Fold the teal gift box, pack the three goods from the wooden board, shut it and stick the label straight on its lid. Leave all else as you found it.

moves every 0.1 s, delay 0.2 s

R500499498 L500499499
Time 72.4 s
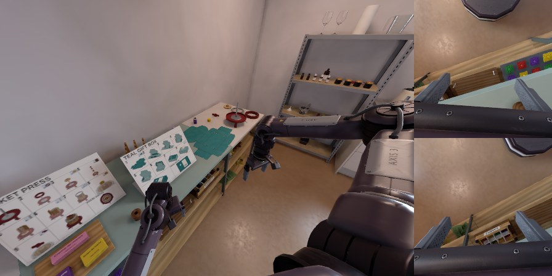C536 R560645362500600500411500454110e598540307 L460664315500600500411500454110e447630228 E473536

hold
R503499499500501500500
R507498500501502500500
R511498501501504500500 L499499498
R514498501501506500500e504500496
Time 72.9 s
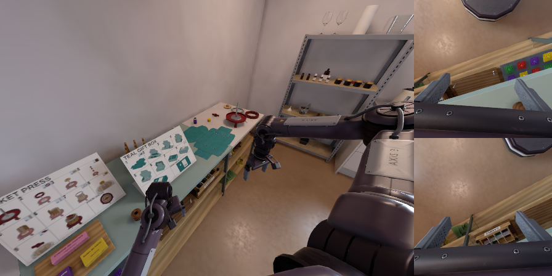C536 R562645362500600500411500455110e598540307 L460664315500600499411500454110e447630228 E473536

R518499501502507500500e505500495
R521499501502508500500e508504493
R524501501502509500500e509506492
R526503499501510501500e509506491
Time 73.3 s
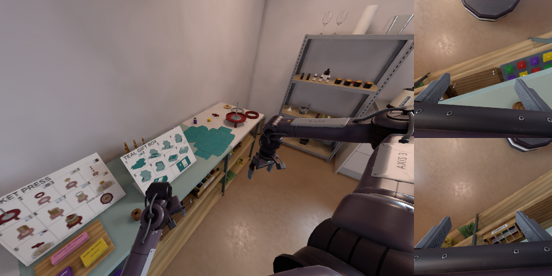C536 R568645363500600502407500464110e602541304 L460664315500600499411500454110e447630228 E473536

R526505497501511502500e510509490
R525508495501511502500e510512490
R523512493500512502500
R519515491499512502500
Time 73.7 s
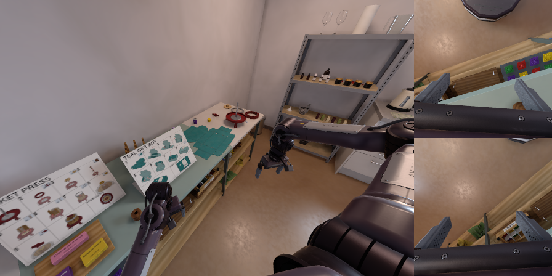C536 R580647363498600504402499479110e607545299 L460663315500600499411500454110e447630228 E473536

R515519488498511503500
R509522487498510504500e506523492
R503525486498509504500e506528494
R495528486497508504500e502533496 Le501499502
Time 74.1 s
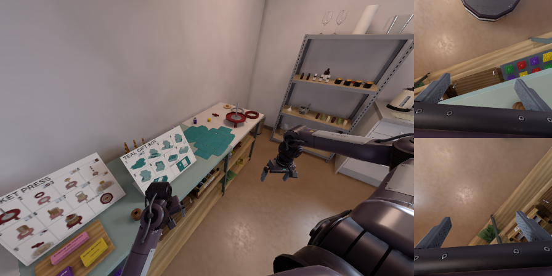C536 R587655360494600502400494497110e611552295 L460663315500600499411500454110e447630228 E473536

R488530486496507504500e499535498
R479529489496505505500e495535503
R473527492496503505500e491532506
R467527493496501504500e487532510
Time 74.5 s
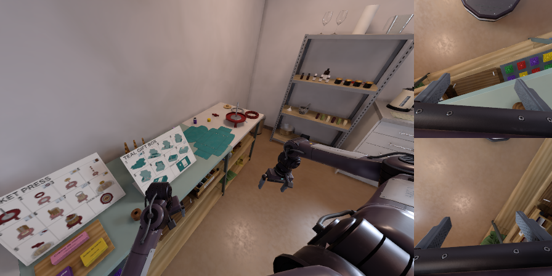C536 R584669356487599498401487509110e612564293 L460663315500600499411500454110e447630228 E473536

R462524495496499503500e483529514
R459520497497498502500e480525517
R458516501498497502500e478521518
R458512503498495501500e475517520
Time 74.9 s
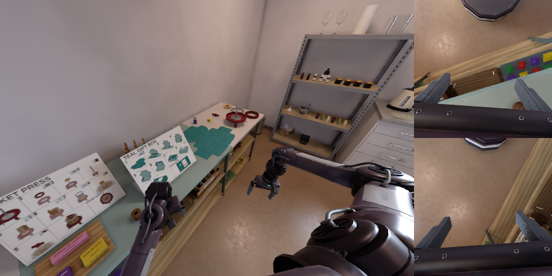C536 R569680354481598491402482510110e607577297 L460663315500600499411500454110e447630228 E473536

R458508505499494500500e473514522
R460504507500494499500e472509522
R462500509501493498500e472505522
R466496512503493497500e473501521
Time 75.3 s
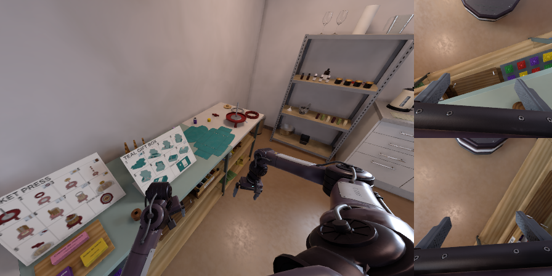C536 R548686356482597487402482502110e594585308 L460663315500600499411500454110e447630228 E473536

R469494513503493496500e472498520
R473491514503493496500e472496519
R477489514504493496500e475494517
R481489514505494495500e477492515
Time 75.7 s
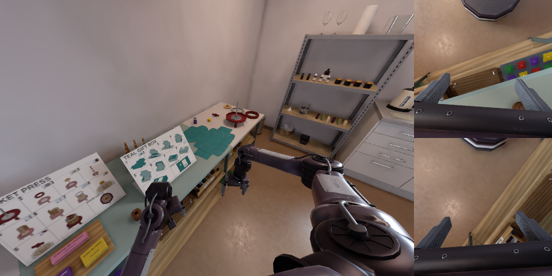C536 R536685362487599489401486492110e586585314 L460663315500600499411500454110e447630228 E473536

R483488514505495495500e478492513
R486487514504496496500e480492511
R489488512504496497500e483494509
R491490510504497497500e486493507
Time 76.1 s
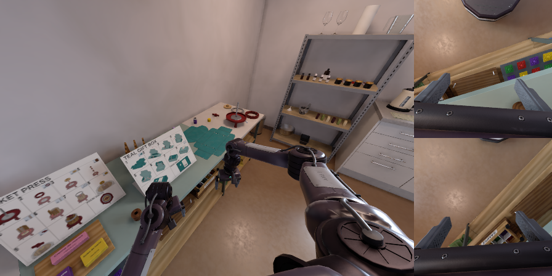C536 R528680369495600495402494483110e577581320 L460663315500600499411500454110e448630227 E473536

R494491507503498497500e488494506
R495493505502498498500e489496505
R498496502
hold
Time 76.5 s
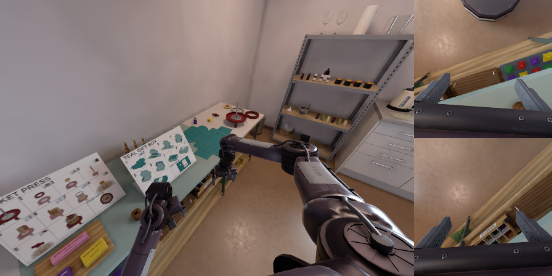C536 R524676373500600499402499478110e571578323 L461663315500600499411500454110e448630227 E473536

hold
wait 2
R499498498
R499498497
R499498497
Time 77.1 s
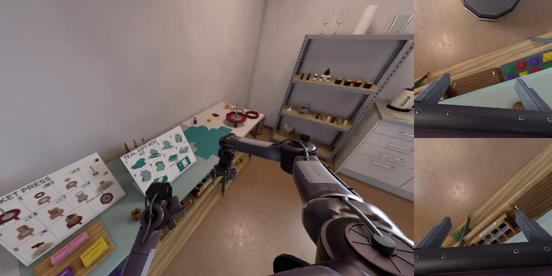C536 R524675374500600500403500478110e571577324 L460663315500600499411500454110e447630227 E473536

hold
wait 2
B500499501
B501496502
B503492503
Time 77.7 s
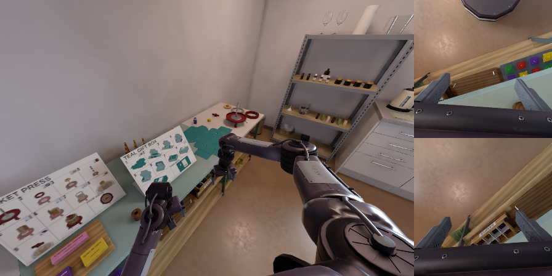C536 R524675374500600500403500478110e571577324 L460663315500600499411500454110e448630227 E473536

B504488505
B505484507
B506480508
B508477509
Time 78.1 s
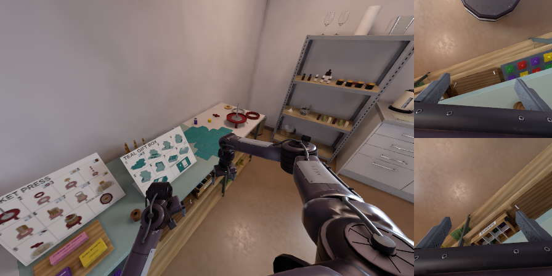C536 R524675374500600500403500478110e571577325 L461663315500600500411500454110e448630228 E473536

B509474511
B509471513
B510468514
B512465515
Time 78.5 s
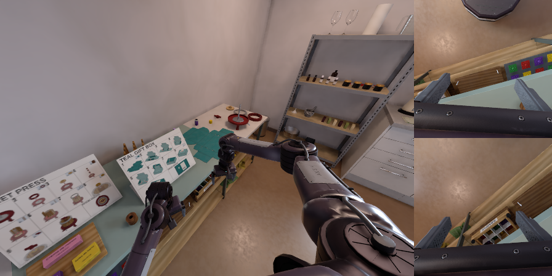C536 R524675374500600500403500478110e571577324 L461663315500600500411500454110e448630228 E473536

B513462516
B513459518
B514456519
B515454520
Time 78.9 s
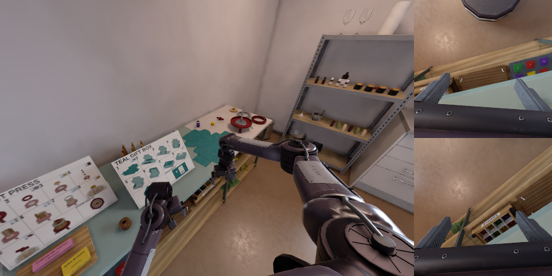C536 R524675374500600500403500478110e571577324 L461663315500600499411500454110e448630228 E473536

B516451521
B517449522
B518447523
B519446523
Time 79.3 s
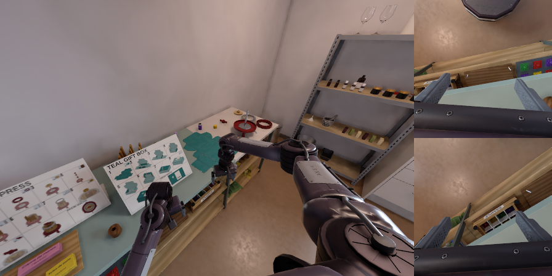C536 R524675374500600500403500478110e571577324 L461663315500600499411500454110e448630228 E473536

B519444524
B519443525
B519441526
B520440526
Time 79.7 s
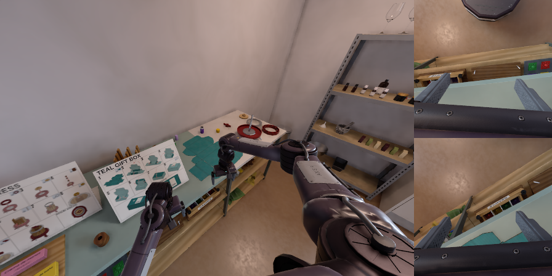C536 R524675374500600500403500478110e571577324 L460663315500600499411500454110e448630228 E473536

L500500499 B520440526
B521439526
B521439526
B521439526
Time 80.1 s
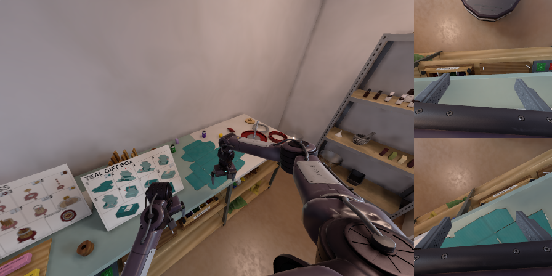C536 R524675374500600500403500478110e570577324 L460664315500600499411500454110e447630228 E473536

B521439526
B520440526
B520440526
B520440526
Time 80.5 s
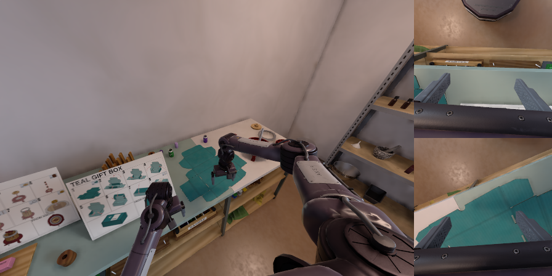C536 R524675374500600500403500478110e571577324 L460664315500600499411500454110e448630228 E473536

B520442525
B519444525
B519445524
B518446523
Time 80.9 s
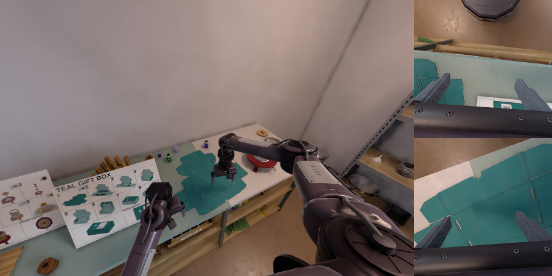C536 R524675374500600500403500478110e570577324 L460664315500600499411500454110e447630227 E473536

B517447523
B516449522
B516452521
B516455519
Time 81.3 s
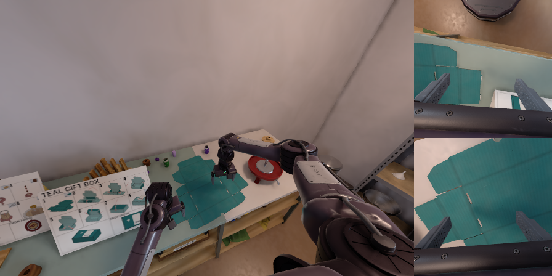C536 R524675374500600500403500478110e571577324 L460664315500600499411500454110e448630227 E473536

B515457519
B513459518
B512462516
B511465514
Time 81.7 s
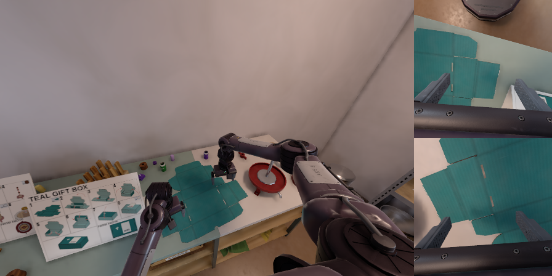C536 R524675373500600500403500478110e570577324 L460664315500600499411500454110e447630227 E473536

B510468514
B509472513
B508475511
B507478509
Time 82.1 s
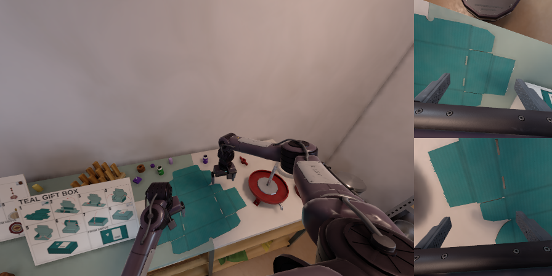C536 R524675373500600500403500478110e570577324 L460664315500600499411500454110e447630227 E473536

B506481508
B505485506
B504489505
B503493503
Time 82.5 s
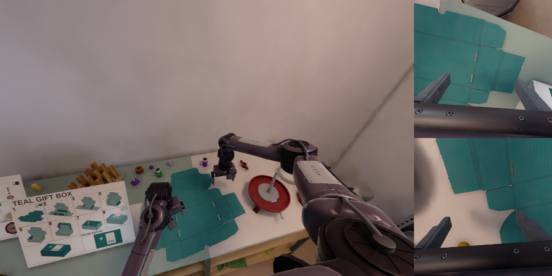C536 R524675373500600500403500478110e571577324 L460664314500600499411500454110e447630227 E473536

B501496502
hold
hold
hold
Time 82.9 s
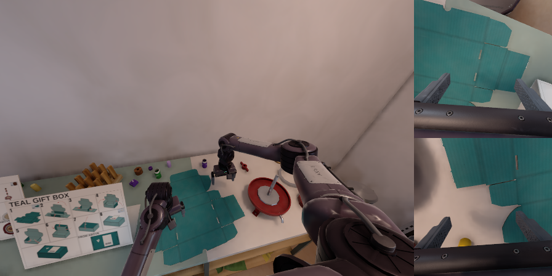C537 R524675373500600500403500478110e571577323 L460664314500600499411500454110e447630227 E473536

hold
hold
hold
hold
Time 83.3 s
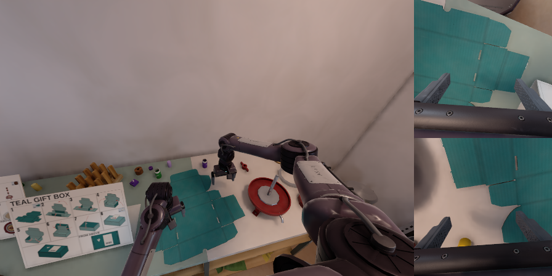C536 R524675374500600500403500478110e571577324 L461664315500600499411500454110e448630228 E473536

hold
E509506
E532521
E562542
E586557
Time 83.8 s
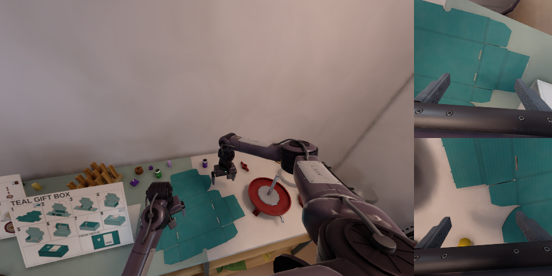C537 R525675373500600500402500478110e572577323 L461663315500600499411500455110e448630228 E473537

E591561
E574549
hold
hold
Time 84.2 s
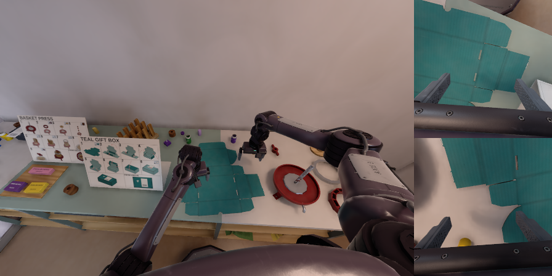C549 R569670360500600500400500509110e598572298 L490659325500600499401500484110e451625246 E491548

hold
hold
hold
hold
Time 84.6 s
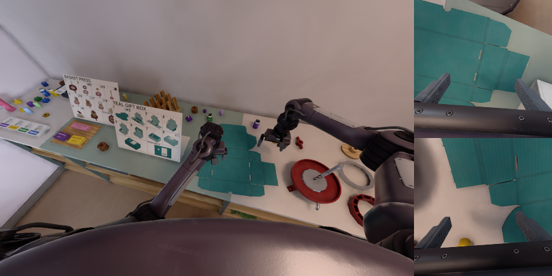C554 R588668350500600500403500524110e607570284 L505657326500600499400500499110e454623254 E500554

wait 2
L502500503502501500500
L506500509505502501500
L512500517509504502500
L519500525513506503500
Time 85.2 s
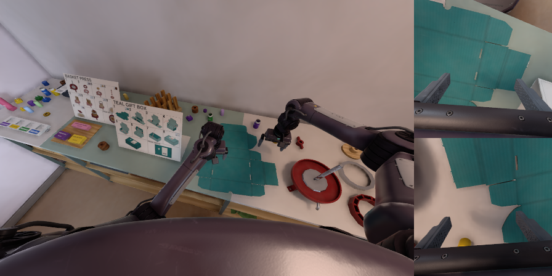C554 R589668350500600500403500525110e608570284 L506657328500600501400500501110e454623255 E500554

L526500530517508502500
L532500533519511501500
L538501533519514499500e503487526
L543503530519516497500e501484529
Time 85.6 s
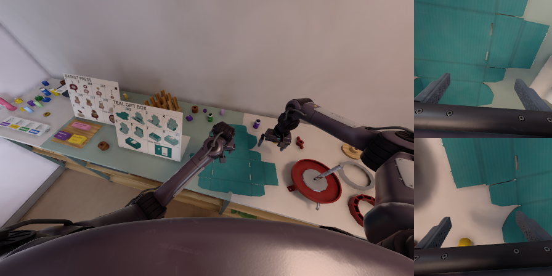C554 R589668350500600500403500525110e607570284 L516657339497597523401494510110e454620262 E500554

L545508525516518496500e501480532
L540514519512519495500e502477533
L530520511506519495500e501475532
L515525506500517496500e500472531
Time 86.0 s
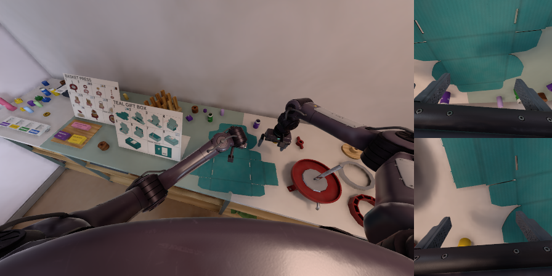C554 R588668350500600500403500524110e608570284 L534660353508588547406491532110e454613275 E500554

L497528503494514498500e501470530
L478528502489510501500e501468528
L461524503485504503500e502467526
L448516504483498505500e503467523
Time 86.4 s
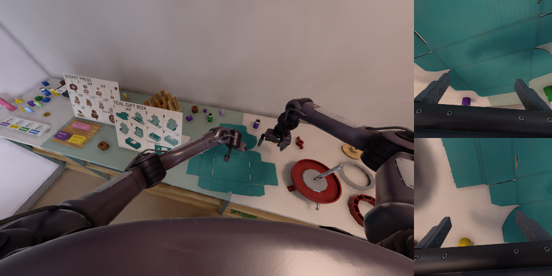C555 R588668350500600500403500524110e607570284 L539672356522588541416496554110e454602288 E500554

L440507505482493507500e504468519
L437497505483490507500e505470517
L440489505485487507500e505472513
L446483504487486507500e507474509
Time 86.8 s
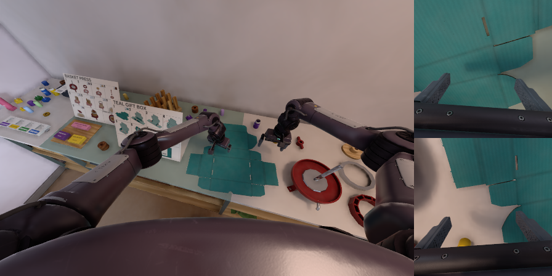C555 R588668349500600500403500524110e608570284 L516678359513597519413502550110e453588298 E500554

L456482502490486506500e508480507
L467484501493488504500e508485505
L477488499495492503500
L488492498
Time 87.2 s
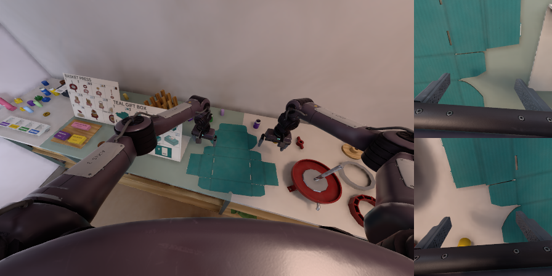C555 R589668349500600500403500524110e608570283 L495671361502600503405501530110e452577303 E500554

L495497497499499501500
L498499497
hold
hold
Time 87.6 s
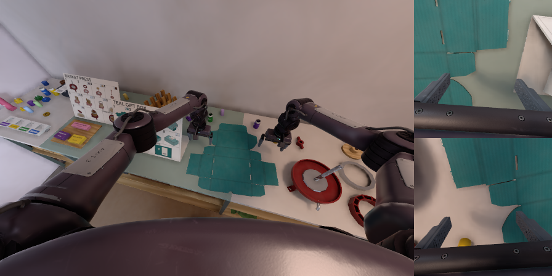C555 R589668349500600500403500525110e608570283 L491669362500600500403500525110e453575303 E500554

hold
R499504495500501500460 L497502495501500499460
R499508492500501500460 L496504494501500499460
R499505494501500500460 L497503495500500499460
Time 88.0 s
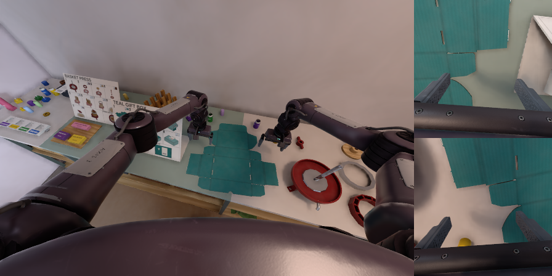C555 R589668349500600500403500525110e608570283 L491669362500600500403500525110e453575303 E500554

R499501497501500500500 L499500497
L499499498500500500460
R499499499500500500460 L499499498501500500460
R499498499500500500460 L498498498501500500460
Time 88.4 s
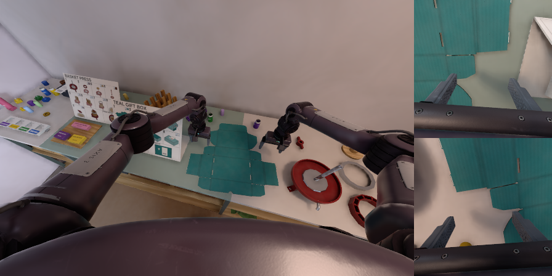C555 R589671347500600500403500525091e609571282 L490671361501600500403501525080e450576303 E500554

R498498499500500499460 L497498497500500500460
R498499498500500499460 L498499497500500500460
R499499498500500500460 L499499497500500500470
hold
